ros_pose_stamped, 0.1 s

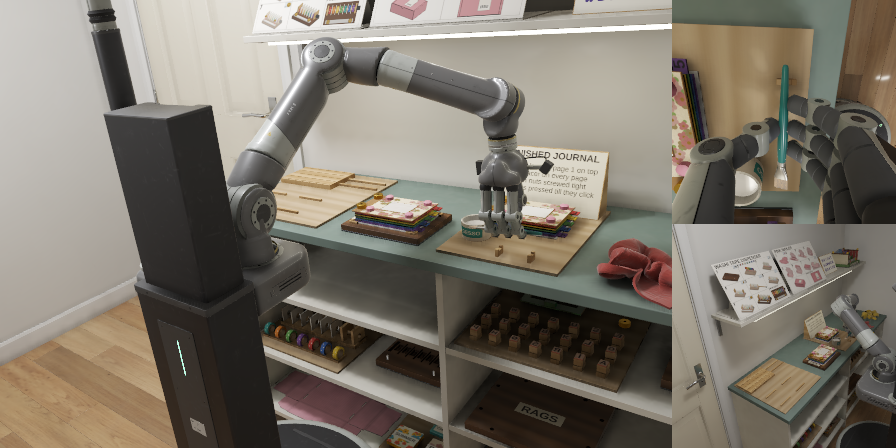R 445 -432 901, -1 -10 -100, -100 3 1, 5, tips 0 -16 175, 30 11 178, 0 13 178, -30 13 178. Base. Camera -722 -909 1435, 71 60 -37, 61 -79 -11
pose: {position: {x: 0.4455, y: -0.4321, z: 0.9009}, orientation: {x: 0.695, y: -0.717, z: 0.032, w: 0.037}}
gripper: {position: 0.0051}
thumb: {thumb_x: 0.0000, thumb_y: -0.0158, thumb_z: 0.1749}
index: {index_x: 0.0303, index_y: 0.0111, index_z: 0.1777}
middle: {middle_x: 0.0000, middle_y: 0.0126, middle_z: 0.1776}
ring: {ring_x: -0.0303, ring_y: 0.0128, ring_z: 0.1783}
base: {forward: 0.0000, left: 0.0000, turn_left: 0.000}

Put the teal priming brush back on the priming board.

pose: {position: {x: 0.4430, y: -0.4571, z: 0.8887}, orientation: {x: 0.696, y: -0.718, z: 0.002, w: 0.003}}
gripper: {position: 0.0000}
thumb: {thumb_x: 0.0000, thumb_y: 0.0049, thumb_z: 0.1645}
index: {index_x: 0.0303, index_y: -0.0020, index_z: 0.1718}
middle: {middle_x: 0.0000, middle_y: 0.0014, middle_z: 0.1727}
ring: {ring_x: -0.0303, ring_y: 0.0001, ring_z: 0.1733}
